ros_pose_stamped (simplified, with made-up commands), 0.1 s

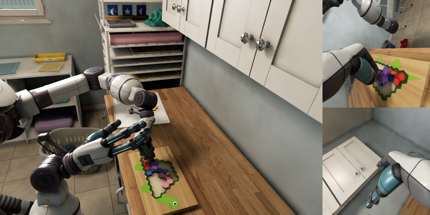R 666 -254 410, 78 60 19, 49 -77 42, 119, tips 21 -14 152, 30 130 154, 6 130 155. L 763 -66 96, 35 -27 -90, 48 88 -7, 0, tips 21 -43 153, 24 -70 155, 9 -55 79. Camera 653 -773 803, 17 83 -53, 98 -17 5
right_pose: {position: {x: 0.6657, y: -0.2541, z: 0.4103}, orientation: {x: -0.543, y: -0.331, z: -0.767, w: 0.085}}
right_gripper: {position: 0.1190}
right_thumb: {thumb_x: 0.0213, thumb_y: -0.0136, thumb_z: 0.1519}
right_index: {index_x: 0.0299, index_y: 0.1296, index_z: 0.1536}
right_middle: {middle_x: 0.0057, middle_y: 0.1303, middle_z: 0.1545}
left_pose: {position: {x: 0.7635, y: -0.0655, z: 0.0959}, orientation: {x: 0.231, y: 0.946, z: -0.090, w: 0.209}}
left_gripper: {position: 0.0000}
left_thumb: {thumb_x: 0.0210, thumb_y: -0.0427, thumb_z: 0.1532}
left_index: {index_x: 0.0243, index_y: -0.0705, index_z: 0.1547}
left_middle: {middle_x: 0.0085, middle_y: -0.0547, middle_z: 0.0790}

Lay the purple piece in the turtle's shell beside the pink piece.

right_pose: {position: {x: 0.6658, y: -0.2546, z: 0.4106}, orientation: {x: -0.542, y: -0.331, z: -0.768, w: 0.085}}
right_thumb: {thumb_x: 0.0212, thumb_y: -0.0135, thumb_z: 0.1519}
right_index: {index_x: 0.0300, index_y: 0.1295, index_z: 0.1536}
left_pose: {position: {x: 0.7733, y: -0.1067, z: 0.0949}, orientation: {x: 0.369, y: 0.901, z: -0.119, w: 0.193}}
left_thumb: {thumb_x: 0.0227, thumb_y: -0.0524, thumb_z: 0.1500}
left_index: {index_x: 0.0251, index_y: -0.0622, index_z: 0.1523}
left_middle: {middle_x: 0.0085, middle_y: -0.0547, middle_z: 0.0789}
